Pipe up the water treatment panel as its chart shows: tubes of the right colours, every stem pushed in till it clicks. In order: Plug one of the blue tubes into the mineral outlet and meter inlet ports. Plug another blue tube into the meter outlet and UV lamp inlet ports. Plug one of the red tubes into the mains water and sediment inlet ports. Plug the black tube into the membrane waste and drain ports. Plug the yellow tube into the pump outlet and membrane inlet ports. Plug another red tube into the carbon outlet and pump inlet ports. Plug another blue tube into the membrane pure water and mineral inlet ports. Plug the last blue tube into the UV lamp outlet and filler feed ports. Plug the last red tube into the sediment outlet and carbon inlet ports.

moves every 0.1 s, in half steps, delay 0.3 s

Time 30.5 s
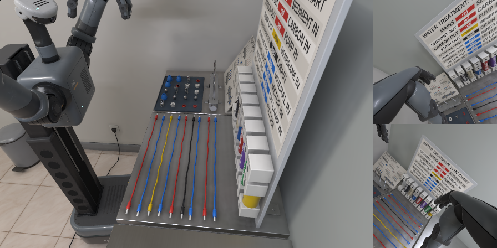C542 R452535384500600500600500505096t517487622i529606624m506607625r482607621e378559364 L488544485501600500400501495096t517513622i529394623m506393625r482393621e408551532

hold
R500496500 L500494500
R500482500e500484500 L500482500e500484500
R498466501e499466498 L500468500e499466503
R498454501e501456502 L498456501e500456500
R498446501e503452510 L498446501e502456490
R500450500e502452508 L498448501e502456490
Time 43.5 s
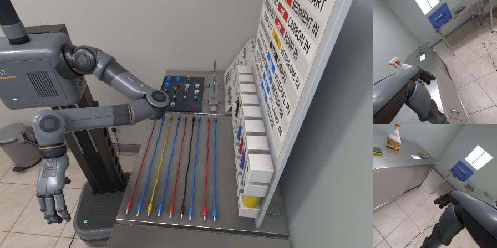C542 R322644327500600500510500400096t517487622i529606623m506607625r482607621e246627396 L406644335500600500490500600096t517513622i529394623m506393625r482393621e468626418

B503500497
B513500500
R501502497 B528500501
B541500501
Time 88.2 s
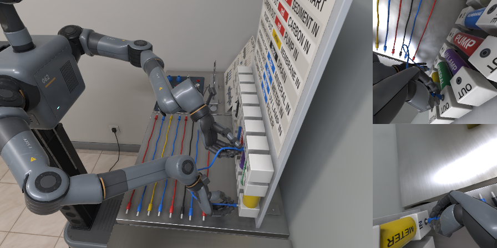C542 R531677347590540517477577441003t516541622i525558624m506561625r487554621e414619326 L533629366580508441520403513002t513462623i524442626m506443625r487450619e452600470

hold
L506500499
L511500499
L519498497
L526498498
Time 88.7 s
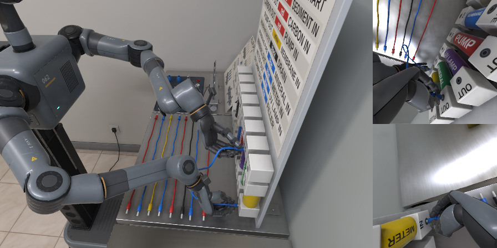C542 R532678347590540517477577441003t515541622i525558624m506561625r487554621e414619326 L533629366580508441520403513002t513462623i524442626m506443625r487450619e452600470

L527500500
L526500498
L522498500
hold
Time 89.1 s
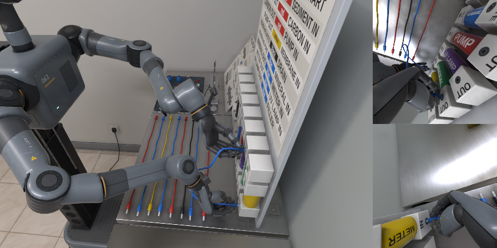C542 R532677347590539517477577441003t515541622i525559624m506561625r487554621e414619327 L534629365580509441520403513002t513461623i524442626m506443625r487450619e451600468

hold
R509504500 L520500499
R513504500 L518500500
R521504501 L512500498
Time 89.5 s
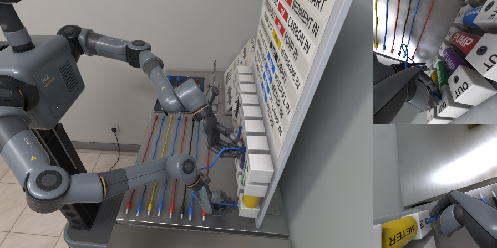C542 R531677347590539517477577441003t515541622i525559624m506561625r487554621e414619327 L535629365580509441520403512002t513461623i524442626m506443625r487450619e451599467

R528504501 L506498499
R530504502 L504498498
R526504502
R522504502500500500500
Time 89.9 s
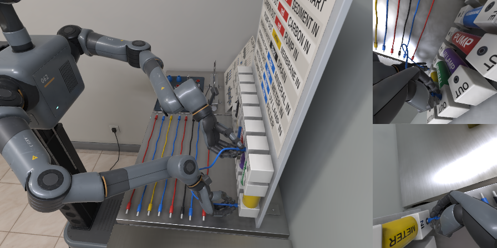C542 R532678347590540517477577441002t515541621i525558624m506562625r487554621e415619327 L535629365580509441520403512002t513461623i524442626m506443625r487450619e451600467

R522506504 L504500500
hold
hold
R518504504
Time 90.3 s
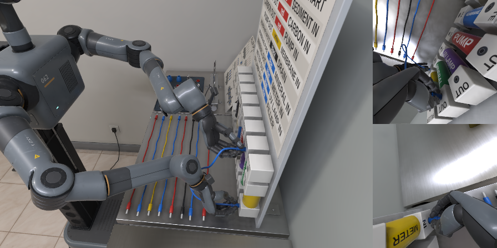C542 R534677347590540516476577441002t514542621i525558624m506562625r487554621e416619329 L535628365581509441520403512002t513461623i524442626m506443625r487450619e451600467

R513504502 L502500499
R505504502 L498500501
R498502501 L494500501
R494500501 L491498500
R494500501
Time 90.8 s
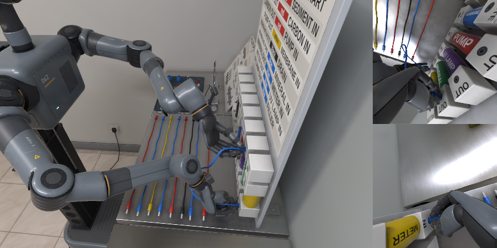C542 R534677347590540516476577441002t514542621i525558624m506562625r487554621e416619328 L535628365580509441519403513002t513461623i524442626m506443625r487451619e451600468

R495500503
R494500501 L491498500
hold
R494500501
hold
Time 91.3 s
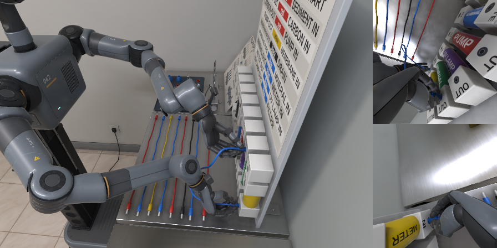C542 R533677347590540516477577441002t514542621i525558624m506562626r487554621e415619327 L535628365581509441520403513002t513461623i524442626m506443625r487451619e452600469

hold
R496496500500500500500 B500500500
hold
hold
hold
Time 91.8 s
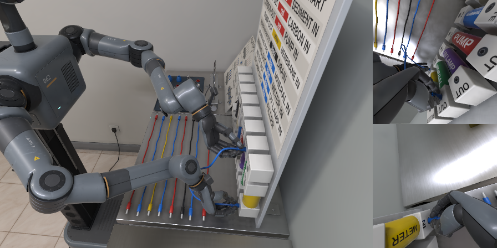C542 R533677347590540517477577441002t514542621i525558624m506562626r487554621e415619327 L535628365581508441520403513002t513461623i524442626m506443625r487451619e451600469

R496498500t506523489i499485494m500488495 L491498500t507471486i498523490r500499501
R494500501t504510496i500494498m500495497r499506501 L493498499t505485494i499510496m500503497r499493502
R496500500t503492501i501505500m500503498r499512500 L496498500t504505500i501495499m500492500r499485502
R500500500t502483502i501511501m500507499r499509499 L498498501t503515501i501489499m500490500r498482501
Rt502482502i501512501m500507499r499510500 L495500503t503517501i501489499m500491500r499485500
R496496500t500488501m500505500 L492502506t501511500i501492499m500492499r499490500
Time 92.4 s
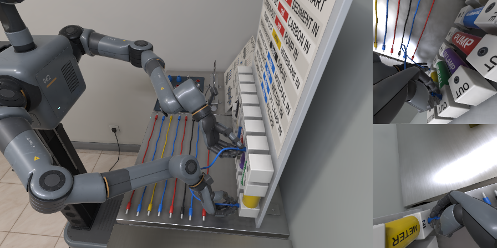C542 R533677347590540516477577441003t515541621i525558624m506562626r487555621e415619327 L535629365581508441520403513003t514462623i524442626m506443625r487448620e451600469

R487492496t500496500i500502500m500502500 L483504515t500503499i500498499m500496499r499494500
R477486490498498501500 L474502527m500499500
R465476480493494504500m500499500 L467502544500502500500t500499500i500501500m500501500
R458468472489490506500 L463506555499502503500
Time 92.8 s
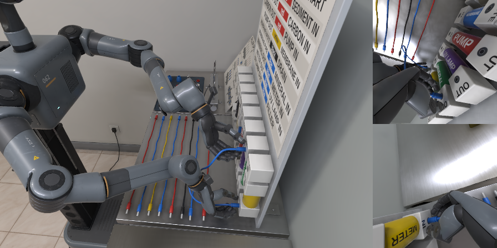C542 R533677347590540517477577441030t517524623i526570625m506570624r486568621e415619327 L534628366580508441519403513030t517477624i526430625m506431625r485429621e452600470

R459468469489490506500 L465504550r500502500
R461470473490490507500 L466504538r500503500
R456476485492490506500 L447506523500502500500r500503500
R444482496493492504500 L423504513r500502500
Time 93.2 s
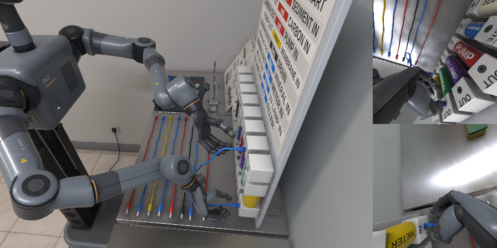C542 R526673342589543518478574436030t517523623i526570625m506570624r485570621e409614320 L527629375580508440520403513029t517476623i526430624m506430625r485426621e453602483

R423490504495494503500 L402502511501500502500
R405492509 L388500511
R396496512 L383500509
R396498512500500500500 L387502509
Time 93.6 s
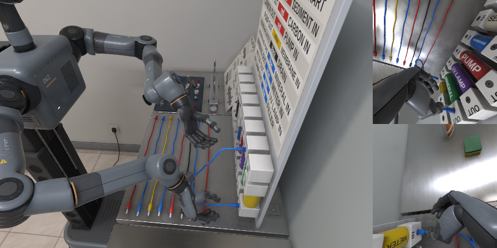C542 R515668339585548521479568430030t517523623i526570625m506569624r485570621e401607313 L515629381579508440520403513029t517476623i526430624m506430625r485429621e452604494

R397500511 L399504510501494506500
R401500513504504503500 L413510511500488518500
R420494524511516508500 L437518513500478534500
R445488533521528514500 L461526516502470546500e500518478
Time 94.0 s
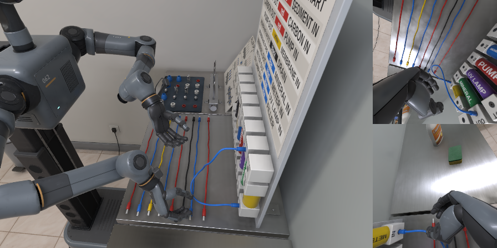C542 R493667341585549522480567429030t517523623i526570625m506569624r485570621e387601306 L490629383579509440521403513029t517476623i526430624m506430625r485430621e450607500

R466484538527536517500 L474530516502466551500
R478484541528538519500 L480528513501468549500
R489490531519528515500 L487518509502478535500
R495494516511514508500 L493508504500488518500
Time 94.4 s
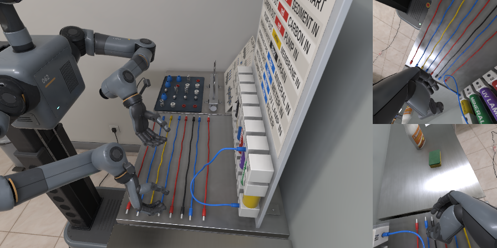C542 R475665346584552516468571438030t517523623i526570625m506569624r485570621e379594304 L476633387583528452540410518029t517476623i526430624m506430625r485430621e450611498

L496502502
R500498500501502502500 L498500501501500502500
hold
L500500500500500500500
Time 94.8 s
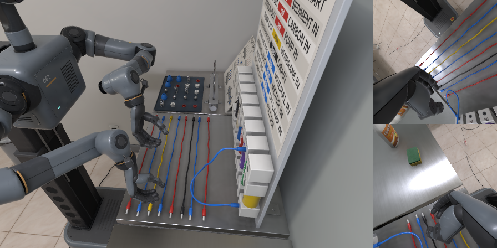C542 R472663352581558508450575457030t517523623i526570625m506569624r485570621e382595305 L473639390580550467559423526029t517476623i526430624m506430625r485430621e450613495

hold
hold
R498498501 Lt499504501i500495502m500504498r500501500
L500500500t499515502i501483503m500516487r501511495
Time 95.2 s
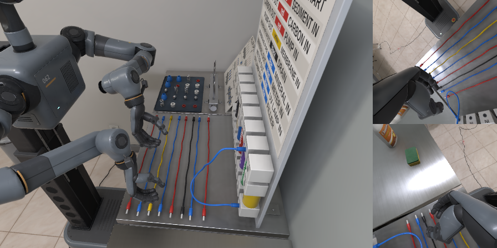C542 R472663352580559507449575457030t517523623i526570625m506569624r485570621e383595305 L473639390580551467559424526029t517476623i526430624m506430625r485430621e450613495

Lt500526501i503474501m500522471r502527475
Lt501529498i503475498m500518462r502526459
Lt501522496i502482496m500508468r500515457
Lm500502485r500503474
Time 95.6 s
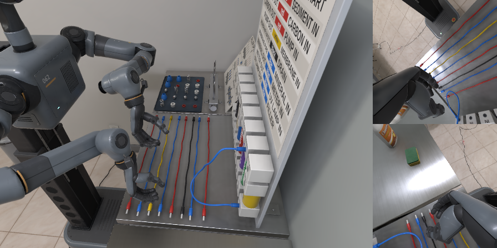C542 R471663352580559507449575457030t517523623i526570625m506569624r485570621e383595305 L473639390580551467559424526039t516486625i527418627m506442615r486438617e450613495

Lm500502493r500501491
Lm500501496r500500496
hold
Lt500498501i500501501
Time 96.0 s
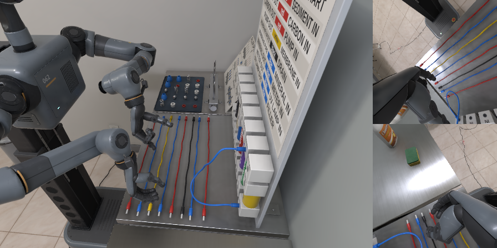C542 R471663352580559507449575457030t517523623i526570625m506569624r485570621e383595305 L473639390580551467559424526069t517512622i529396624m506455579r487460570e450613495

Lt500487502i499511501
L499500503498496501500t500483499i499517499
L500504509493486504500t500485496
R499500503502502499500 L499506516488474506500t500488488i499511490
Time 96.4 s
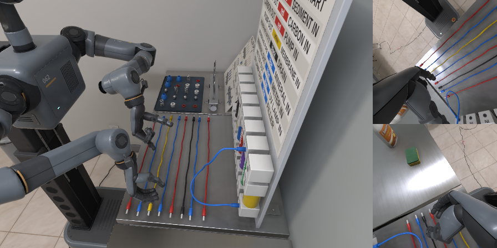C542 R471663352580559507449575457030t517523623i526570625m506569624r485570621e383595305 L473639390580551467559424526070t517512622i529395624m506456575r487460567e450613495

R497498506504506503500 L499508523480462510500t500488486i499512486
R493498508506508503500 L498512530475452513500t500489490i499511488
R492498511510512506500 L500514534472446512500t500489495i499510494
R490498514511516508500 L498514535471444513500t500490499i499509499
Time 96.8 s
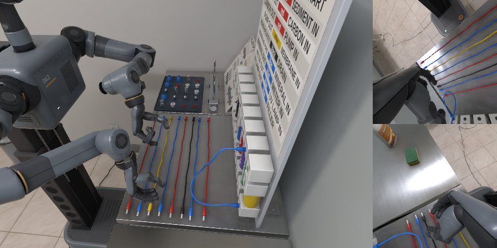C542 R471663352581559507448575459030t517523623i526570625m506569624r485570621e383595305 L473640392582552475558428539037t517490615i527417618m506456575r487460567e449615496

R488496515514520509500 L500514534472442515500t500496500i500501500
R484496517514522510500 L502514535472442515500t500496498i500504498m500500498r500500498e467550515
R485496519517522511500 L501514536473444514500t500503500i500503500m500500499r500500499
R485494519517524511500 L501514536473444514500t500499500i500504500m500500501
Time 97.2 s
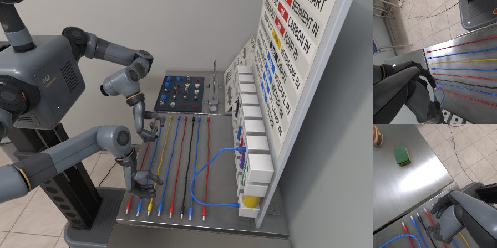C542 R469663355578562503441575470030t517523623i526570625m506569624r485570621e384595305 L473643401581558497541447574017t517477608i526430609m506456575r487460567e444624502

R485494519517524511500 L502512535472444515500t500498501i500504501m500500501r500500501
R485496519517524511500 L504512534472444515500
R485496519518524513500 L509512529473442514500t500497500i500501500
R485494519518522513500 L512514523473444514500t500493498i499507497m500500498r500500499
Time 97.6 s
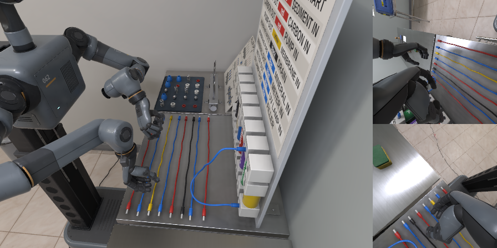C542 R465662359573569498432572491030t517523623i526570625m506569624r485570621e386595306 L473647409570569517508468594015t517476608i526433609m506456575r487460566e437634505

R485496519517522511500 L516516519472444512500t500499500i500500499m500499500r500499500
R485496519517524511500 L521516514472444512500t500498499i500503499m500500499r500500499
R485496519517524511500 L523514513473444514500t500502501i500497502m500500501r500500501
R486496516517524511500 L523514513473444514500
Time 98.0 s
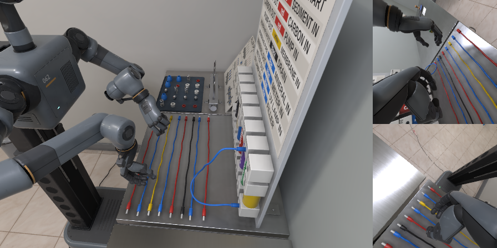C542 R462661363565575495426565514030t517523623i526570625m506569624r485570621e387594306 L475650416551582527469488594006t517470607i525439607m506456574r487460566e429643506

R486496516517524511500 L523516513472444515500i500497501
R485496519517522511500 L523516515472444515500
R484496517517522511500 L523518515473446514500
R484496517517522511500 L525520514474446511500
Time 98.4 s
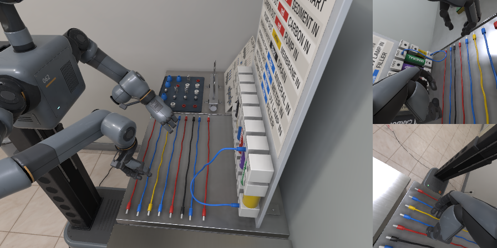C542 R458660367558581494425556536030t517523623i526570625m506569624r485570621e387594306 L479654419529592526432501574009t517472608i525436609m506456575r487460567e424649501

R486496516515522512500 L537534515477452512500
R488496515514520510500 L552552513480460510500
R490498512513516507500 L567572512486468507500
R492498511510512506500 L577586509487474505500
